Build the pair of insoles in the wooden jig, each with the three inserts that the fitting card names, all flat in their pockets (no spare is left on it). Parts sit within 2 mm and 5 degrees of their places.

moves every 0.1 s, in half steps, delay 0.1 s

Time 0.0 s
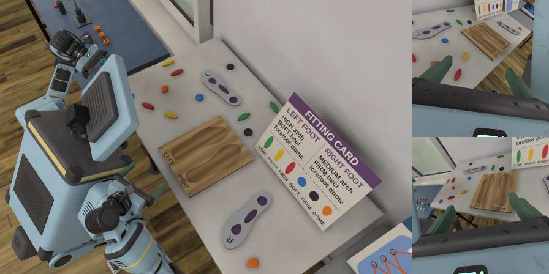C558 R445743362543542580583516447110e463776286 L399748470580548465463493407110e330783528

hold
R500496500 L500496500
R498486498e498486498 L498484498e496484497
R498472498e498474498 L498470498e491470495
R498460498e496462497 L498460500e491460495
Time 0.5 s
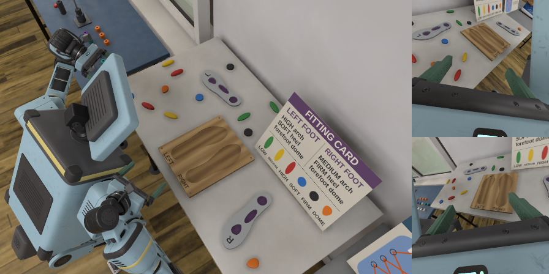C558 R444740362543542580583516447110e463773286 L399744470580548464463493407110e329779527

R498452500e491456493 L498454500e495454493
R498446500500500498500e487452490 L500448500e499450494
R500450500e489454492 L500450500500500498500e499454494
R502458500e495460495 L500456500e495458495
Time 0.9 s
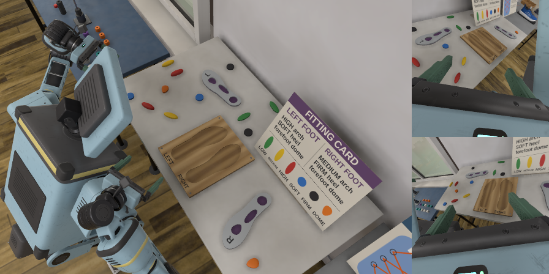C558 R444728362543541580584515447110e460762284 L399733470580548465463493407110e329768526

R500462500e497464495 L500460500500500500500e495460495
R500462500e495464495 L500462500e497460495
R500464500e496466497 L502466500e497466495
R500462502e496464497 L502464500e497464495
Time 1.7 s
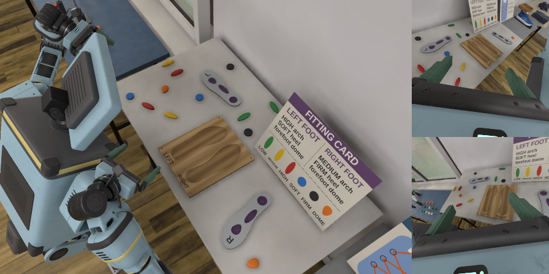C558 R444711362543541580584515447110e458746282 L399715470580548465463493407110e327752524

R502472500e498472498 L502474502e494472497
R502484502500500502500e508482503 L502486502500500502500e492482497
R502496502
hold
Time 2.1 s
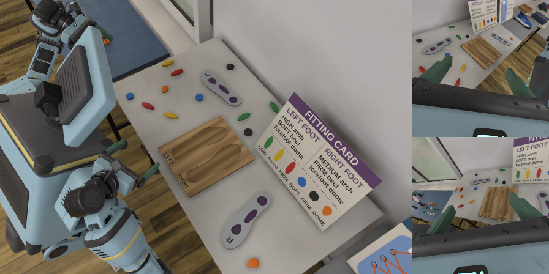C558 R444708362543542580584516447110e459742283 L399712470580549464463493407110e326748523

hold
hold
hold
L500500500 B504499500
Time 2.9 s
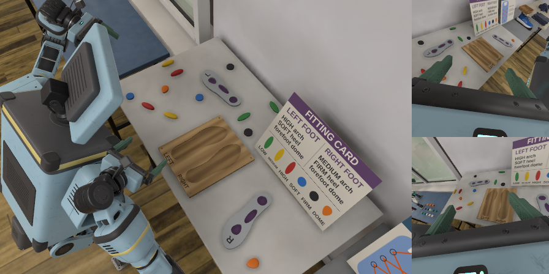C558 R455708367543542580583515447110e470742287 L410712475580549465463493407110e337748528

B550483500
B544485500
B534488500
B519493500
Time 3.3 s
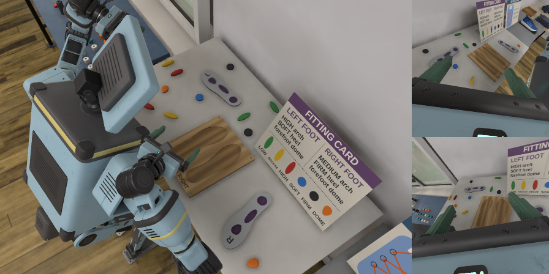C558 R476708375543542580583516447110e489742295 L431713483580549464463493407110e356748536

hold
hold
hold
hold
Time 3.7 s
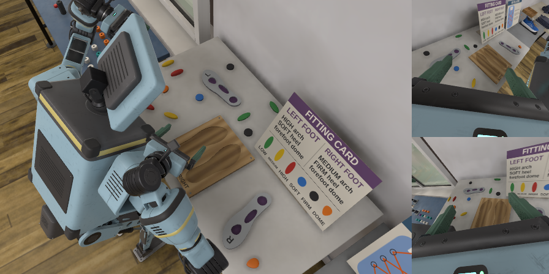C558 R475708375543542580584515447110e490742295 L430712483580549464463493407110e357748536

hold
hold
hold
hold
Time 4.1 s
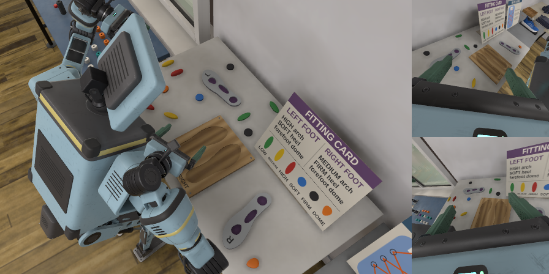C558 R476708375543542580584515447110e491742295 L431712483580549464463493407110e358748536

R502500500
R504498501500498502500
R508496501502496502500
R512494504502492502500
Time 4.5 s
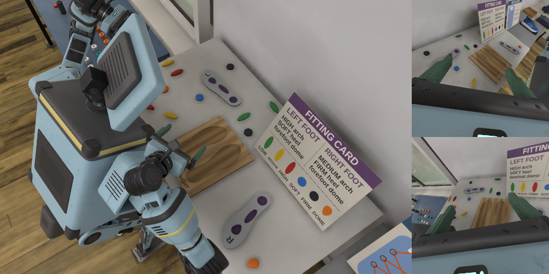C558 R477707375541542581584517449110e491743296 L431712483580549464463493407110e358748536

R518492505501490504500
R521490505503488507500
R527490508503486507500
R533488511505482507500e525524522 Le500498500
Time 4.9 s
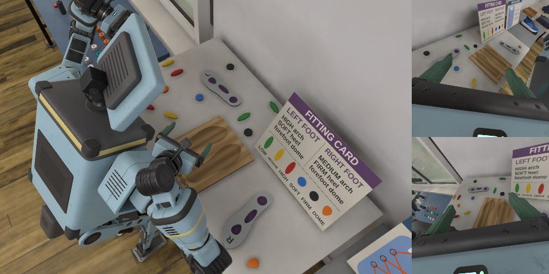C558 R482705377531542585588521457110e494746298 L431712483580549464463493407110e358748536

R539488512505480507500e532526529
R546490517505480507500e530526531
R551494524505480507500e528528530
R556498529507478507500e531530539
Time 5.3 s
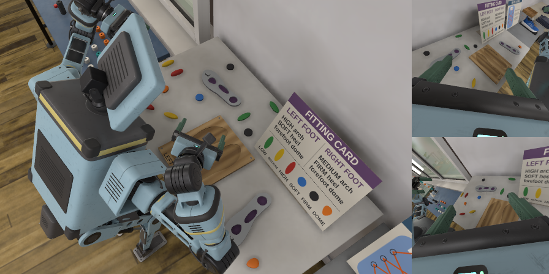C558 R492703380515540590592528473110e500752305 L431712483580549464463493407110e357748536

R561502535507476507500e532532543
R564506546507476507500e533530549
R566512556507476505500e533528553
R567518566507474505500e530526555
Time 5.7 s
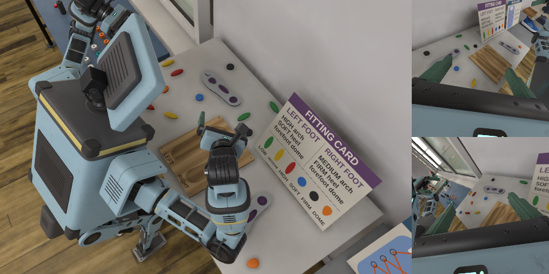C558 R506704390495535593594534492110e507758316 L431712483580549465463493407110e357748536

R566526576505474505500e531524563
R560534586504476503500e530522569
R554544597504476501500e526522571
R547550606502476498500e522516570
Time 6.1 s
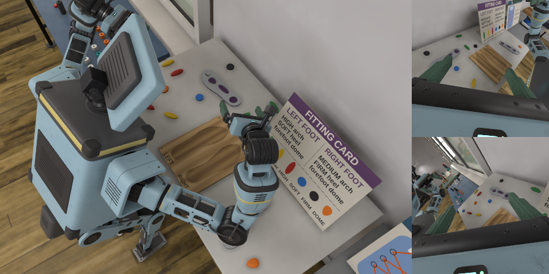C558 R519711410475532592592536513110e514763331 L431712483580549465463493407110e358748536

R540556613500478498500e520510572
R529562618499478496500e517508575
R516570622497478493500e513506575
R506574622495480491500e509504576
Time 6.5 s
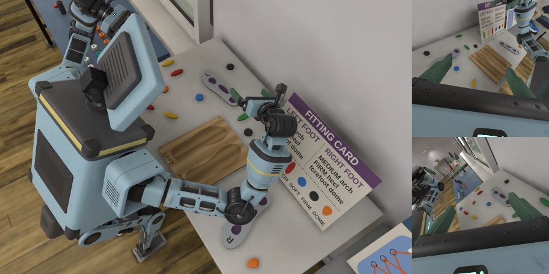C558 R525725436460533585590534529110e518765348 L431712483580549464463493407110e358748536

R499578619494480489500e507498578
R489580614494480487500e503496573
R484582607492482483500e498496568
R479582598493482481500e496490566
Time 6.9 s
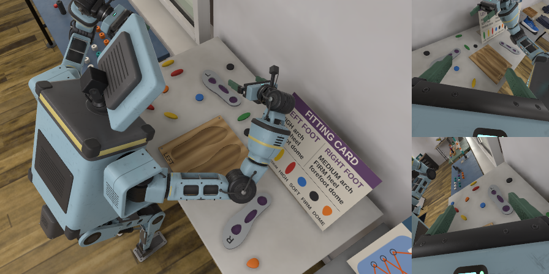C558 R523743462451542576587526542110e518764365 L431712483580549464463493407110e358748536

R475578589493482481500e495486562
R476578577491484480500e493488560
R478574567491484478500e490488555
R477568559493486479500e490486551
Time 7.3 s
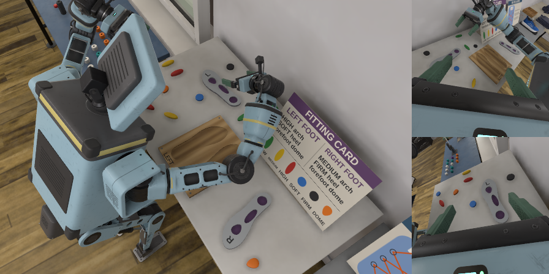C558 R517760480448554566584516553110e516761379 L431712483580549464463493407110e358748536

R481562550493486479500e489486545
R484558540493486481500e488490541
R487548534492488483500e487488534
R490542529494490483500e489488531
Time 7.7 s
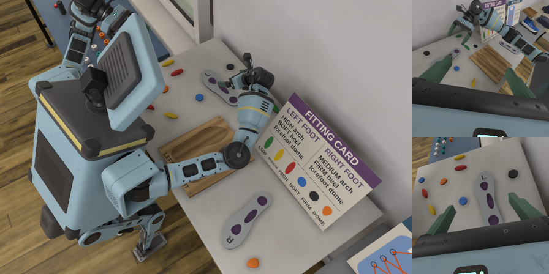C558 R513773490450565558579507561110e513758389 L431712483580549464463493407110e358748536

R493534521496492485500e492490525
R493528517496494487500e493494521
R496522512498494490500e494496515
R499514508499496494500e496496512
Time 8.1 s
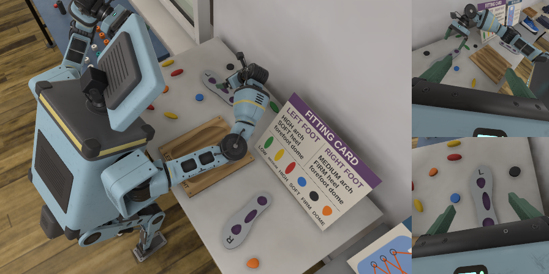C558 R511780494454571553576501565110e511757394 L431712483580549464463493407110e358748536

R501508504498498498500
hold
hold
hold
R493520503500500500475
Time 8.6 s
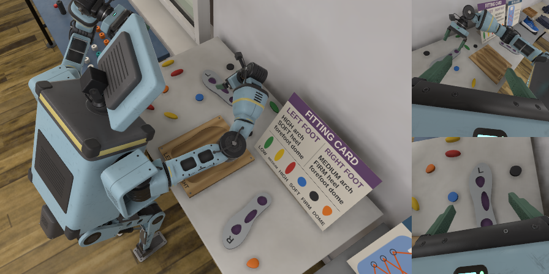C558 R512781494454572552575500566110e511756395 L431712483580549464463493407110e358748536

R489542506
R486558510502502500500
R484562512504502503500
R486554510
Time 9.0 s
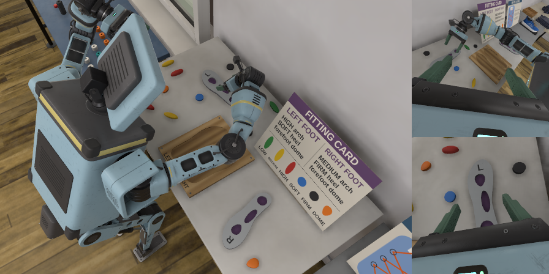C558 R509791496454571553576500565085e510763394 L431712483580549464463493407110e358748536

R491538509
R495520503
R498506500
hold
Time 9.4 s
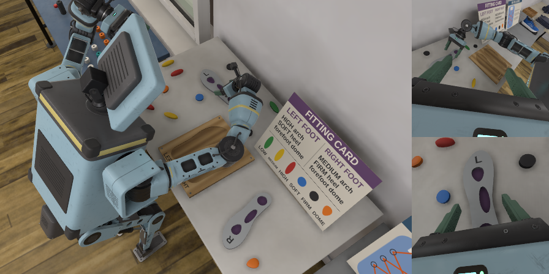C558 R507798498454571554576500565085e509766395 L431712483580549464463493407110e358748536

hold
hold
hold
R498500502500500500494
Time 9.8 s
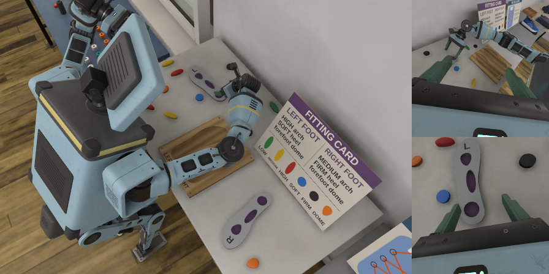C558 R507798497454571554576500565085e509766395 L431712483580549464463493407110e358748536

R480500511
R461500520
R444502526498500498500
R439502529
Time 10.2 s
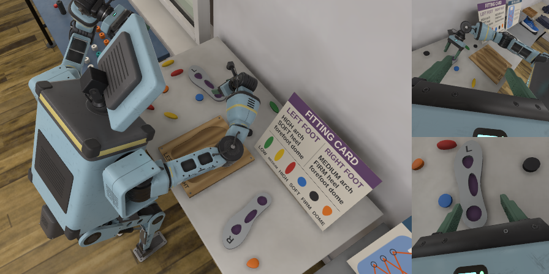C558 R501798500454571554576500565079e508766397 L431712483580549464463493407110e358748536

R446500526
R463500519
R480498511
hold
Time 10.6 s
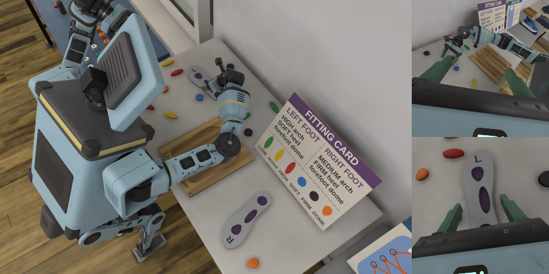C558 R491798505454571553576500565079e506766400 L431712483580549464463493407110e358748536

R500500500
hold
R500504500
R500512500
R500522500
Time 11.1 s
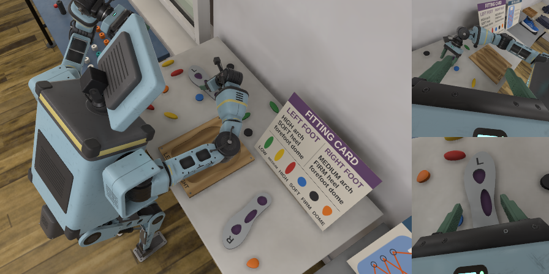C558 R490798505454571553576500565079e506767400 L431712483580549464463493407110e358748536

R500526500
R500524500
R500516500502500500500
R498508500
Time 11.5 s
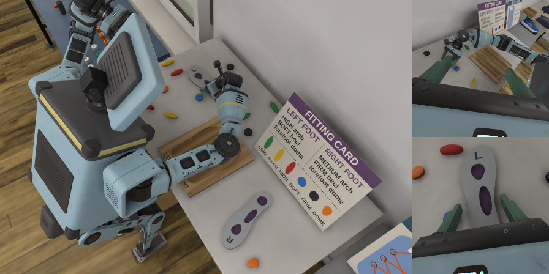C558 R490803505454571553576500565079e506770400 L431712483580549464463493407110e358748536

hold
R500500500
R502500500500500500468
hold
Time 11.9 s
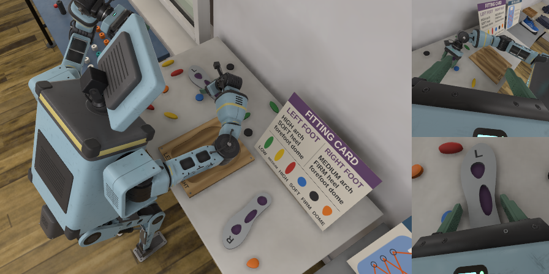C558 R490804505454571554576500565075e506770400 L431712483580549464463493407110e358748536

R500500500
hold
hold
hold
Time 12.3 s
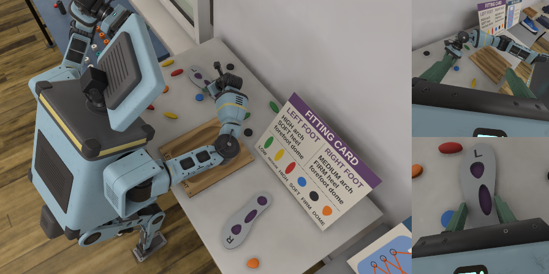C558 R490804505454571554576500565056e506770400 L431712483580549464463493407110e358748536

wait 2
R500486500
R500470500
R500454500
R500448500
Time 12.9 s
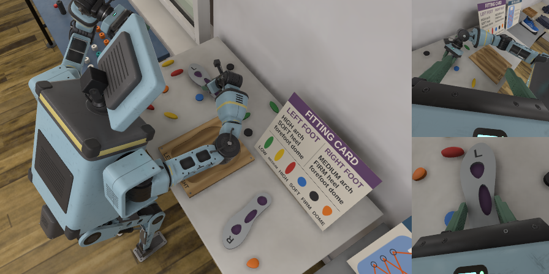C558 R490798505454571554576500565056e506767400 L431712483580549464463493407110e358748536

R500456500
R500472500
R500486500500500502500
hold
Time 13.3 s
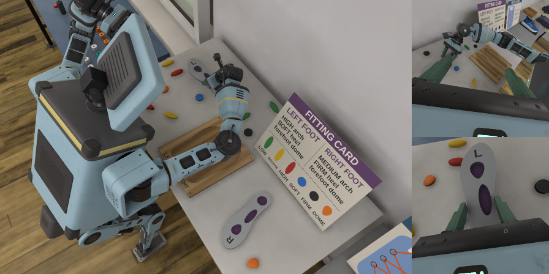C558 R490791505454571554576500565056e507764400 L431712483580549464463493407110e358748536

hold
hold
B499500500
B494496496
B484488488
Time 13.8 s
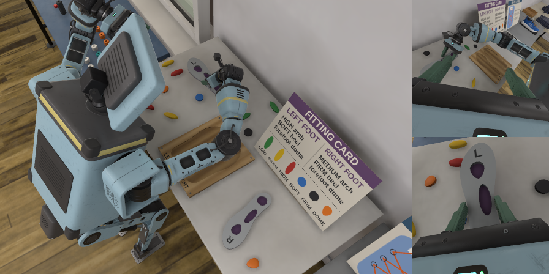C558 R490792504454571553576501565056e506764399 L431713483580549464463493408110e358748535

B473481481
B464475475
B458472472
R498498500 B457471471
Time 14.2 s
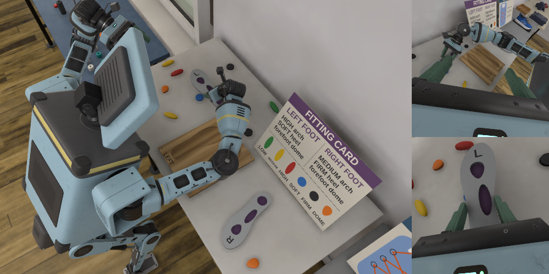C558 R494791478458571557581500559056e502764372 L433712461577549458456493411110e363748519

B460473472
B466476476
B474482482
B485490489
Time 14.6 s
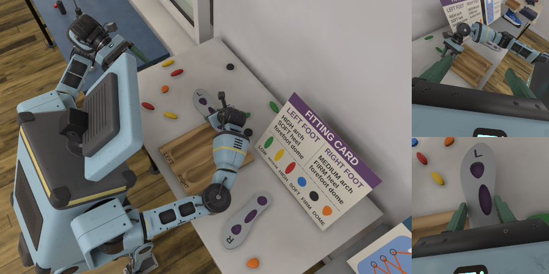C558 R494791449463570560585500553056e495764345 L432712436573549453449493414110e368748502

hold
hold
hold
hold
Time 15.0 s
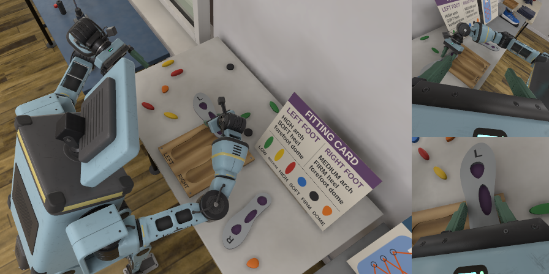C558 R495792450463571560585501552056e494764343 L433713438573549452449493414110e368748501

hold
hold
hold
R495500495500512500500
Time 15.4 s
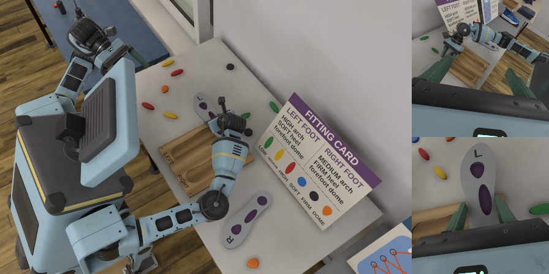C558 R495791450463571560585500552056e494764343 L433712437573549452449493414110e368748501

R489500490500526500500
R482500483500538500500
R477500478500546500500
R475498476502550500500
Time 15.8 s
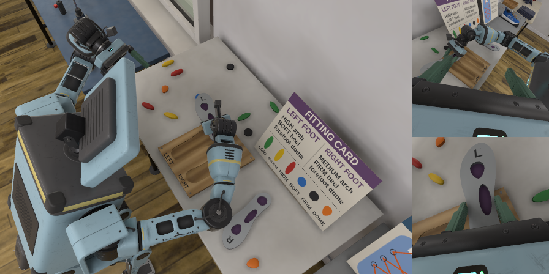C558 R491792446481571567596500527056e498763333 L433712437573549452449493414110e368748501

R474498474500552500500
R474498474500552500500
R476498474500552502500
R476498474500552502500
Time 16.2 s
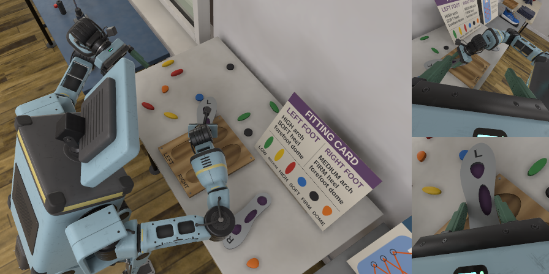C558 R485791440508572569599500487056e499761328 L432712437573549452449493414110e368748501

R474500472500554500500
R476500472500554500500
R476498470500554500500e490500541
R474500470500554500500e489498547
